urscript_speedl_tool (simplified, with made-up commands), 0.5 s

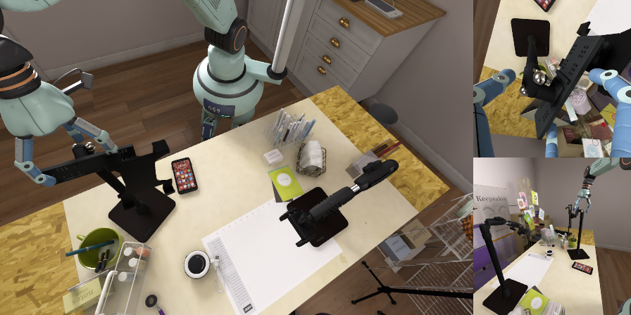R -281 386 214, 10 98 -19, 49 -21 -85, 110, tips 0 -63 147, 55 31 146, -55 31 146. Camera 827, 6 87 50, 100 -7 0

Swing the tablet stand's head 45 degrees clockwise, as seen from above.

speedl(in_tool([0.000, -0.001, 0.011, 0.00, 0.00, 0.00]), a=5)
rq_move(80)
set_thumb([0.000, 0.014, 0.000])
set_index([-0.011, -0.006, 0.000])
set_middle([0.011, -0.006, 0.000])
